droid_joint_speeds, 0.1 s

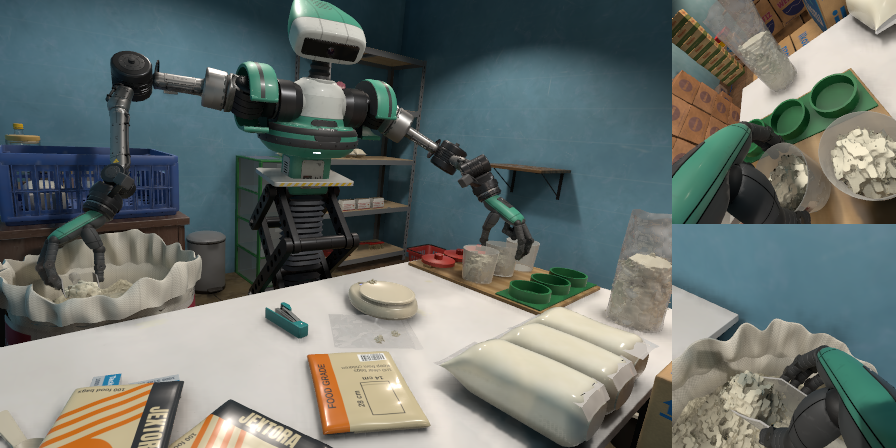R joints 58 104 -98 101 18 -30 141, 346 -639 779, 39 9 -92, 25 -97 1, 51, tips 17 11 125, 20 77 126, 4 76 126, -13 75 122, -28 73 110. L joints 47 52 -51 99 30 -72 63, 568 283 822, 0 0 -100, -93 -36 0, 70, tips 17 -5 124, 23 -89 125, 6 -90 125, -10 -43 56, -22 -42 51. Torso joints 246. Base. Camera 1207 -571 1083, -85 49 -22, 48 87 7

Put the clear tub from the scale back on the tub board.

[0.00, 0.00, 0.00, 0.00, 0.00, 0.00, 0.00, 0.62, 0.000, 0.000, 0.000, 0.000, 0.000, 0.000, 0.000, 0.000, 0.000, 0.000, 0.000, 0.000, 0.000, 0.000, 0.000, 0.00, 0.00, 0.00, 0.00, 0.00, 0.00, 0.00, 0.28, -0.005, 0.031, 0.000, -0.001, -0.031, 0.000, 0.000, -0.020, -0.002, 0.000, 0.000, 0.000, 0.000, 0.000, 0.000, 0.000, 0.000, 0.000, 0.00]
